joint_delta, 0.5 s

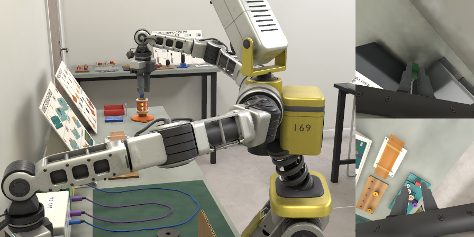R joints 114 54 -102 69 -80 102 -142, 503 -402 1032, 0 0 -100, -41 -91 0, 27. L joints 100 60 -119 37 -71 82 -154, 466 609 880, 0 0 -100, 78 -62 0, 13. Torso joints 348. Base. Camera 51 1285 1413, 18 -94 -28, -98 -18 -1

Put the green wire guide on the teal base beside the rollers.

R501499500499500501499500 L698543472677435615619487 T499 B500500500
